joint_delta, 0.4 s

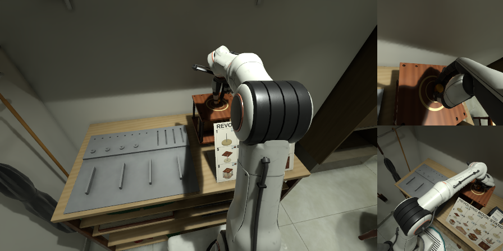R joints 10 18 87 -36 51 26, 724 -160 1082, 0 2 -100, 79 -62 -1, 21, tips 21 47 176, 34 88 178, 9 89 178, -14 60 79, -31 60 72. Torso joints 495. Base. Camera 24 140 1568, 72 -14 -67, -19 -98 0

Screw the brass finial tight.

R432596362250817805485t502511497i498493498m500492497r500500500l501500500 B500500500
